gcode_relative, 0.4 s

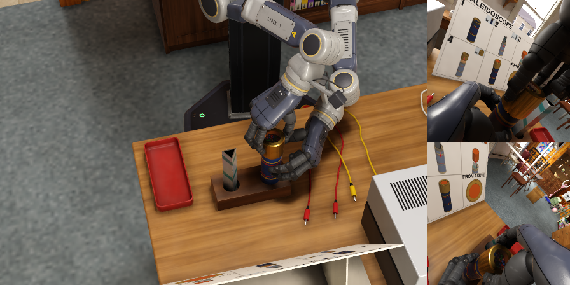R 580 -15 168, -1 0 -100, 44 -90 0, 42, tips 20 18 125, 23 76 125, 5 74 125, -10 40 60, -21 40 54. L 581 -12 97, 17 -91 -37, -98 -18 0, 36, tips 16 -20 124, 24 -71 125, 6 -72 125, -10 -40 61, -21 -40 55. Base. Camera 1470 -126 1311, -62 -1 -79, 4 100 -4

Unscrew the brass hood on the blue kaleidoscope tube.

T1 G91 G1 X0.4 Y-0.1 Z-0.6 A0.1 B-0.1 C41.5 S27.0
T1 M100 (thumb) -1.6 2.0 -0.9
T1 M100 (index) 0.6 -0.1 0.0
T1 M100 (ring) 0.1 0.9 -1.7
T1 M100 (little) -0.4 1.2 -2.6
T2 G91 G1 X-0.2 Y-0.3 Z0.2 A0.0 B0.0 C0.0 S21.2
T2 M100 (ring) 0.0 -0.5 -1.4
T2 M100 (little) -0.5 -1.0 -2.4
